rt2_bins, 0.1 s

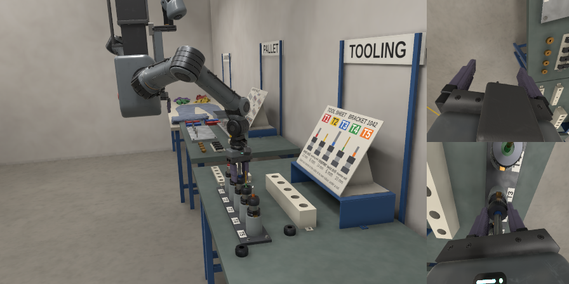R 370 -417 967, 0 0 -100, -96 -29 0, 40. L 100 581 1109, 0 0 -100, 91 -41 0, 94. Base. Camera 69 -1671 1446, 15 96 -25, 98 -17 -5

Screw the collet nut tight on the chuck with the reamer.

0 128 128 128 128 128 86 173 128 128 128 128 128 128 0 128 128 128
